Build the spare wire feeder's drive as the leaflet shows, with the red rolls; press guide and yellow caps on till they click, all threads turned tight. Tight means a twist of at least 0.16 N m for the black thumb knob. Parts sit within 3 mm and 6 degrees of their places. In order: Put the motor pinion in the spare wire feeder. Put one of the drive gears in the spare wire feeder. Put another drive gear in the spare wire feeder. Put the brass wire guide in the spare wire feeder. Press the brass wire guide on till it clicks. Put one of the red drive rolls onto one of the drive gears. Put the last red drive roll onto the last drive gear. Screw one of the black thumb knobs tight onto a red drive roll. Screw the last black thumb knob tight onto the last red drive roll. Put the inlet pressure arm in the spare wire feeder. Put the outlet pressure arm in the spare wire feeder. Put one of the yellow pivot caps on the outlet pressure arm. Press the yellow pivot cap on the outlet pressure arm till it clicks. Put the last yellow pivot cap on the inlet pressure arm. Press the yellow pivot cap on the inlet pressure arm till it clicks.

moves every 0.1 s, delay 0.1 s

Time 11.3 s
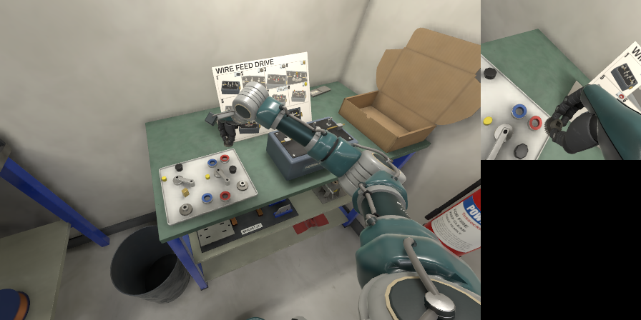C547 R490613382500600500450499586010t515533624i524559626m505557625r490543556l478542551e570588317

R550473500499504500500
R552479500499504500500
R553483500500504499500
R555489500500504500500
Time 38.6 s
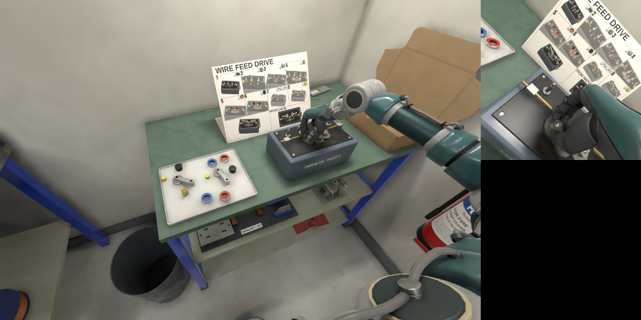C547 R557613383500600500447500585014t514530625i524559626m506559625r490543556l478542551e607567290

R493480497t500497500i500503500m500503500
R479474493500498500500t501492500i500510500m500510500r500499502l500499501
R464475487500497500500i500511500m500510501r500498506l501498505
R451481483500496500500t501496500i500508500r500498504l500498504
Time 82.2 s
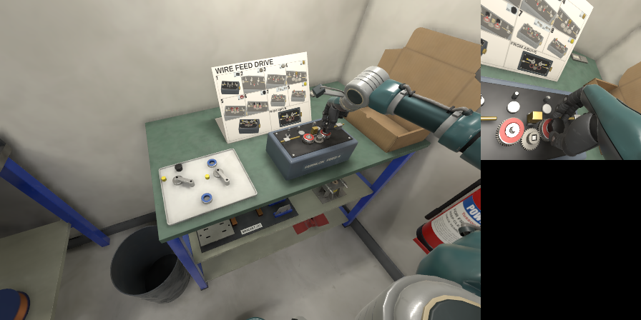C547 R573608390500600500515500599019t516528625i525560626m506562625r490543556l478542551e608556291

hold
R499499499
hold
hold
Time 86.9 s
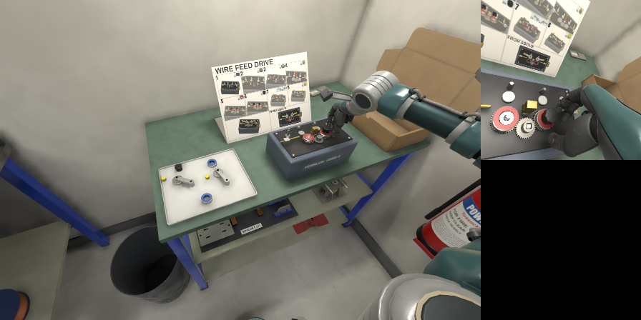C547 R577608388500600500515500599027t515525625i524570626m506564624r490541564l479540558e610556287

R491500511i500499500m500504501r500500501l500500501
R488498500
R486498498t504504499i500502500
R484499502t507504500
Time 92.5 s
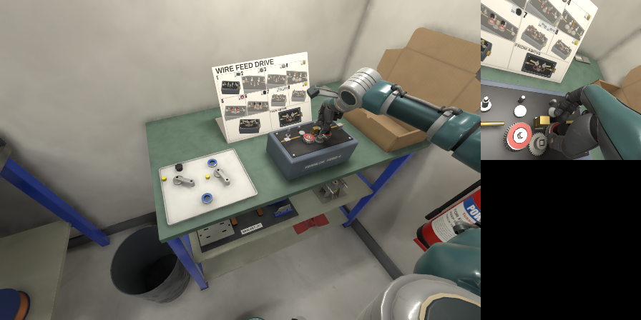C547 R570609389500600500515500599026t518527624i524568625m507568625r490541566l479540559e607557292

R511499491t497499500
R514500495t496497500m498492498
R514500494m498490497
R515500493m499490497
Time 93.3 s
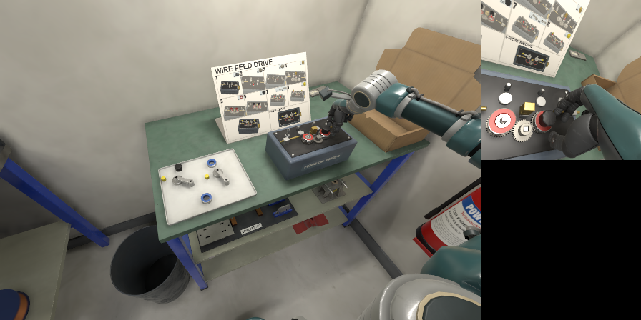C547 R577609390500600500515500599025t516526624i524567625m506564624r490541566l479540559e609556289

R489499502i500501500
R486499498
R485499501i501502500
R484499505t507503500
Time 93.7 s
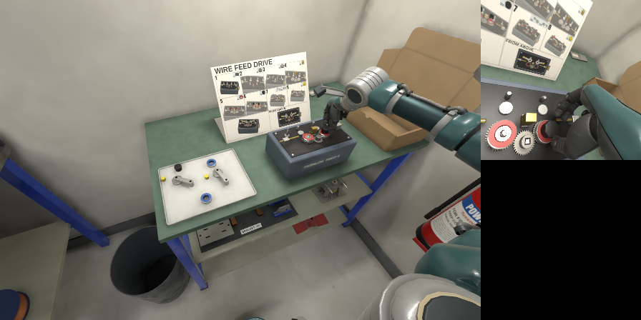C547 R574609392500600499515500599029t509523624i523567625m506567625r490541566l479540559e606557293

R485499506t510506500
Rt512510500
Rt514514500
Rt515517499
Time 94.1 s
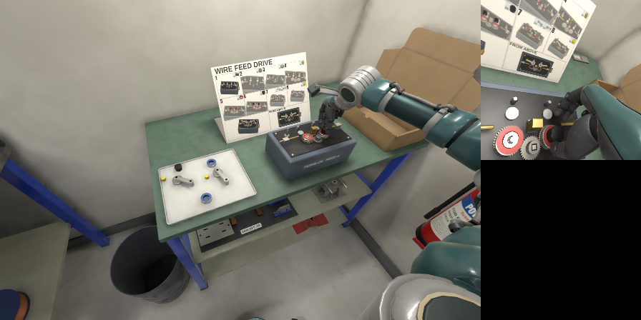C547 R571609394501600499515501599038t507515625i524568625m506567625r490541566l479540559e604558295

Rt516519498
Rt517521497
Rt518523497
R492500496t519525496
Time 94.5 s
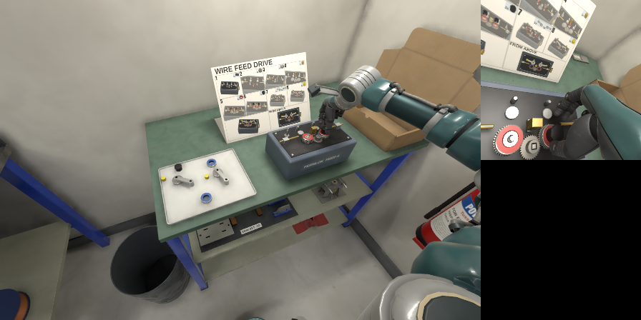C547 R571609394501600499515501599037t509516625i524568625m506567625r490541566l479540559e604558296

R490500482t519526495
R493500477t515524494
R504499482t497500500
R511499491t489488503m500498500
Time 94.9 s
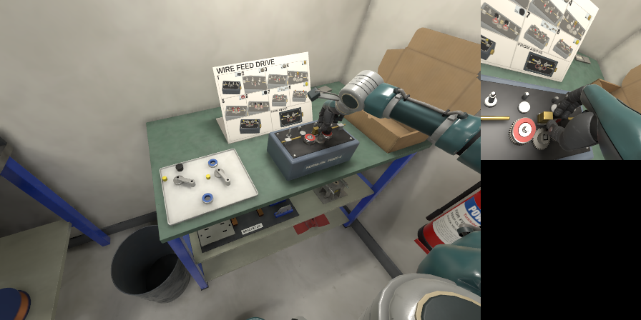C547 R570609387500600500515500599014t528541620i524568625m506572626r490541566l479540559e608557290

R515500494t488486504m500494499
R516500494t493490502m499491498
R515500493t497495501i499499500m499490498
R516501500m499490497
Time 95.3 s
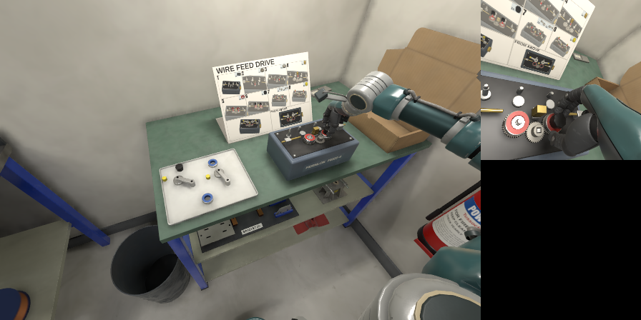C547 R574608386499600500514500599030t516527624i526571626m507573627r490541566l479540559e610556287

R513501515i497493499m500491497
R504501522i497491499m500499500
R492500515i499497500m500503501
R487499503i500501500m500504501
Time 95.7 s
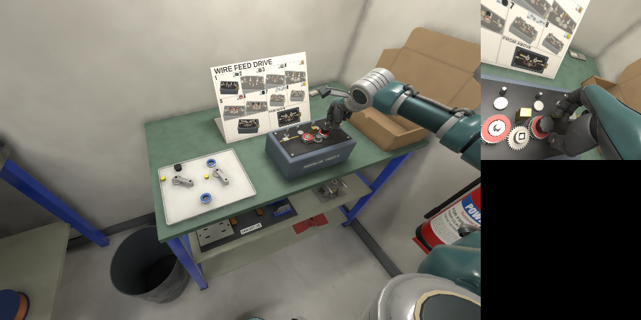C547 R577609392500600500515500599025t515526625i523566625m506564624r490541566l479540559e607557291

R486498498
R485498500t505501500
R483499503t508501500e495499509
R486498500501497501500t512501500e498497504
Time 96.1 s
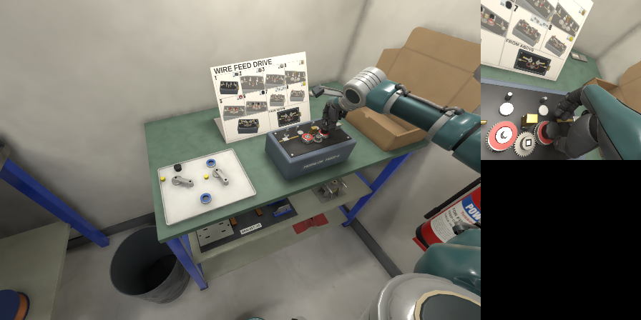C547 R573609393501600500515500599028t505525624i523568625m506567625r490541566l479540559e605558293

R494498490501490501500t516502501
R499498484501484501500t519504501
R499498487500481501500t520504500
R501498495500481501500t511505499
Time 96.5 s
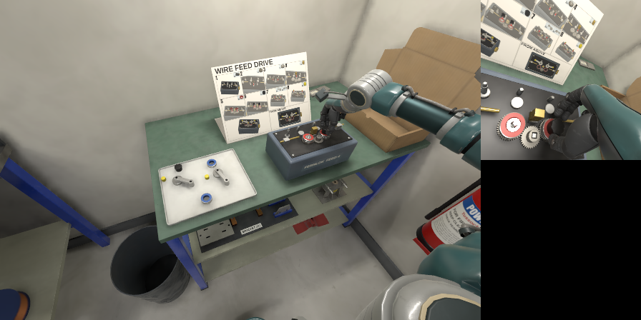C547 R572609390500600500500500600028t518525624i523568625m506568625r490541566l479540559e608556290

R502500498500482501500t498500500
R501500498500482500500t492499500
R500499498500482500500
R499498498500481500500t496499500
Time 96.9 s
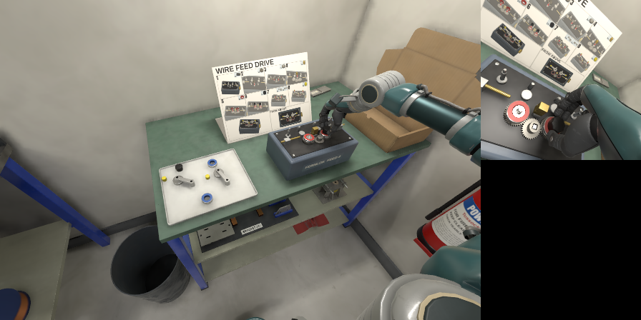C547 R573609389500600500474500597026t518527624i523568625m506568625r490541566l479540559e609556288

R499499498501481500500
R499499499501481500500
R499499499500482500500
R499499499500485501500
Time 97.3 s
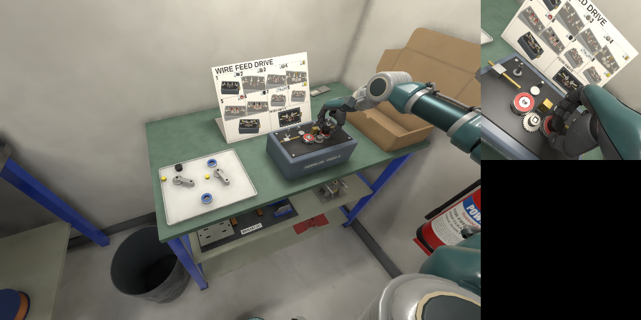C547 R573609389500600501450499587027t516526624i523568625m506568625r490541566l479540559e608557289

R499499498
R499499498500497500500
hold
hold
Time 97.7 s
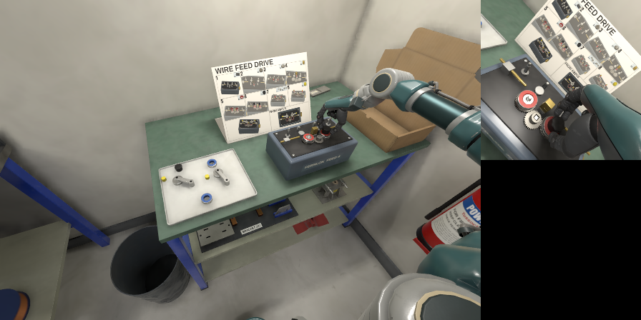C547 R573609389500600500441499581027t516526624i523568625m506568625r490541566l479540559e607557291

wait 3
R498500499
hold
R499500499
hold
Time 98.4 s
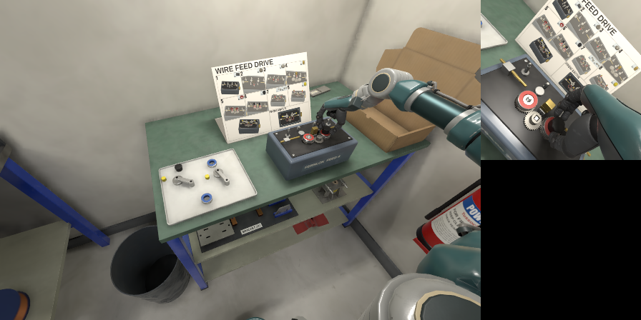C547 R573609389500600500441500581027t516526624i523568625m506568625r490541566l479540559e607557291

hold
R499499499500501500500t499501500i501498500m500499500
R499499499500502500500t499503500i501496500m500496500
R499499499500503500500i500495500
R499499499500503499500t500499500i500495500m500496500
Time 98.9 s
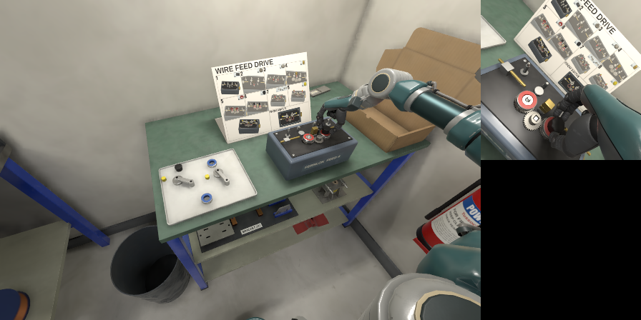C547 R573609389500600500442500582023t515527624i524565625m506565625r490541566l479540559e607557291

R499499499500503499500i499500500m500496500
R499499498500505500500m500495500
R500499498500510500500t501505499i499496499m500499499
R500499498500515500500t502518496i499490498m500493497r500500497l500500498
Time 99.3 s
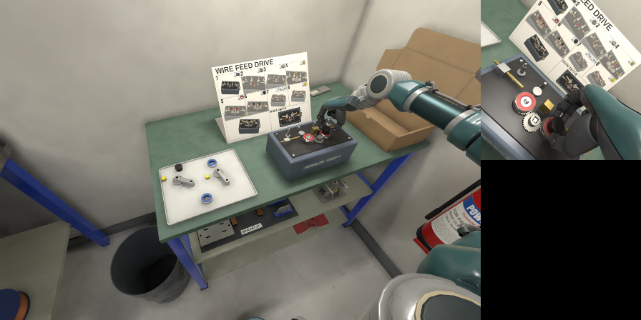C547 R573609390500600500448500585023t514525624i523564625m506562626r490541566l479540559e607557291

R499499498501518500500t503527491i498485495m499488494
R499499498501519500500t503523493i498488496m499489495r500500497l501500497
R500499499500519500500t505523493i498487496m499488495r500500497
R500499499500519500500t506524492i498487496m500487495l501501498
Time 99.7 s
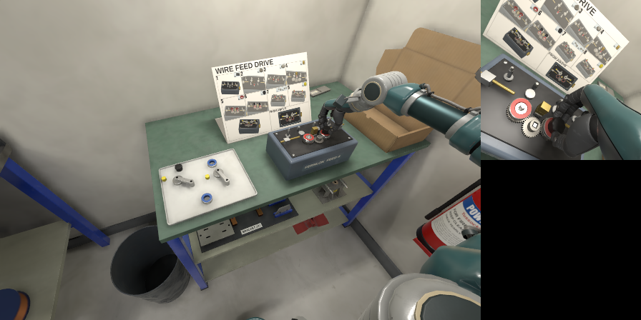C547 R572609390500600500470499595019t512529624i524562625m506562625r490541563l479540556e609557289

R500499499500519499500t508527490i498485495m500486494r500500497l500500498
R500499499500519499500t509531488i497484494m499485493r500500497l500500498
R500499499500519500500t511532487m499484492l500500498
R500499498500519500500r500501497l500501498
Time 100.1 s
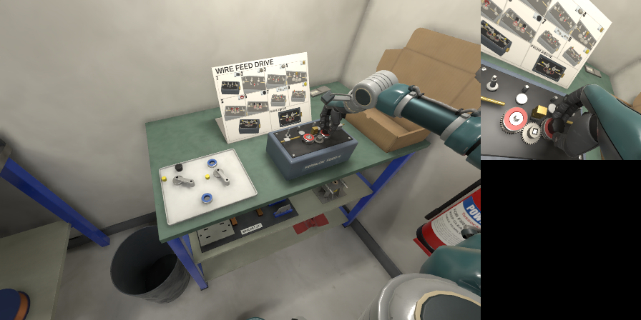C547 R573609390500600500495500600017t509529623i525560625m506562625r490540559l479540554e609557289

R501499498500515500500t513532487l500501498
R500499499500510499500
R500499498500507499500t515532487i496484494m498483492r499501499l500501499
R500499498500507500500
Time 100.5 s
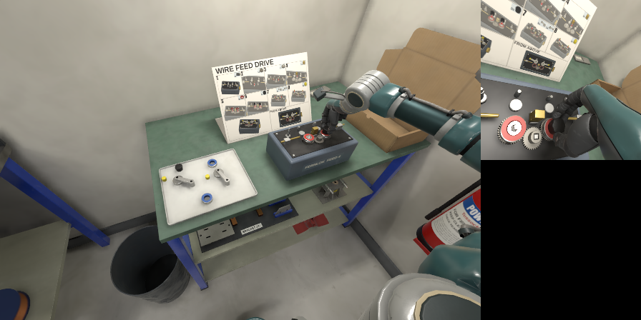C547 R573609390500600500513500599017t508529623i524560625m507562625r491541557l479541552e608557290

R501499498500507500500
R501499498500507500500t517532486i497484493r500501499
R499499498500500500500
R499499499500497500500
